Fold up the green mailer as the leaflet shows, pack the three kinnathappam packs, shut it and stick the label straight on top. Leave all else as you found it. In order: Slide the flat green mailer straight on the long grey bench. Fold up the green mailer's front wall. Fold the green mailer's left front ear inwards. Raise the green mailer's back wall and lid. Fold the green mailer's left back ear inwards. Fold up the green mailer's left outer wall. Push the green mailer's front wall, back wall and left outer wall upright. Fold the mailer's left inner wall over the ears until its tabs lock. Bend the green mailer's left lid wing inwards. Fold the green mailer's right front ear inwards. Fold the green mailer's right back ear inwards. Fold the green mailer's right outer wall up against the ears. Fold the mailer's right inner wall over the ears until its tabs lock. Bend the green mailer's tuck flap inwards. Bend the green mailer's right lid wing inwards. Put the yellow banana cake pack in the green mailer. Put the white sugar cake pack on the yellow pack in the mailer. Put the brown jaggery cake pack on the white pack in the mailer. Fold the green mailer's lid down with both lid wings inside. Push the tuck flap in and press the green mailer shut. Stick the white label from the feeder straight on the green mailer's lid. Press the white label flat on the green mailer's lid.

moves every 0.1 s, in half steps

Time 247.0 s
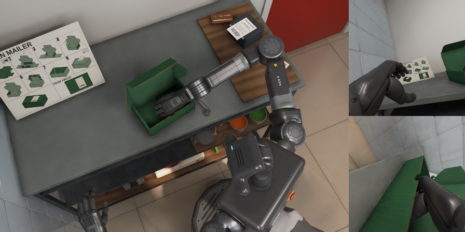C565 R482828411473588538418499443075t515502624i521592625m504592626r487592622l473592608e583770441 L422800309493549587542581458060t515490625i521416625m504416625r488415621l472413609e485780202

Ri500499500
R502488499
R504450499500502500500
R506410498
R507388496
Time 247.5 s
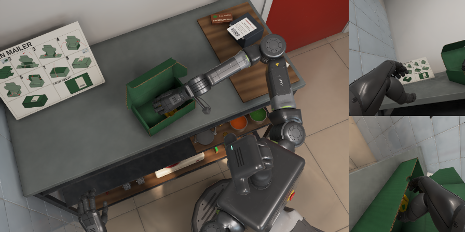C565 R482820411473588539417499444075t515502624i521591625m505592626r487592621l473593608e584766441 L422801309493549587542581458060t515490625i521416625m504416625r488415621l472413609e485780202

R516390492e519452487
R544412478e534462489
R572436467e556474493
R593458467499500498500e572490498
R598468480e580502497
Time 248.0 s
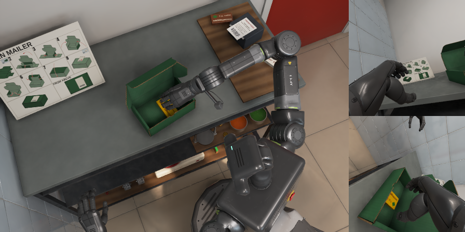C565 R494800405473588539417500444075t515502624i521591625m505592626r487592621l473593608e594759439 L422800309493549587542581458060t515490625i521416625m504416625r488415621l472413609e485780202

R602476510e597524499
R601482539e609546498
R601486560e614560493
R600488565e607564484
R600490567499498498500
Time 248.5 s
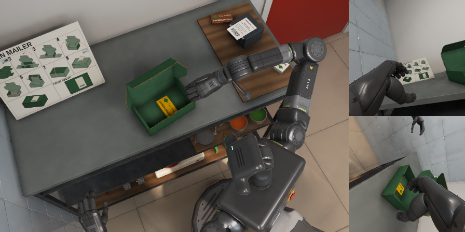C565 R518795414473588539417500444075t515502624i521591625m505592626r487592621l473593608e620769437 L422800309493549587542581458060t515490625i521416625m504416625r488415621l472413609e485780202

R602492566498496499500
R602496566497496497500
R604498564497494495500
R604500564497494495500
R602500564497494495500
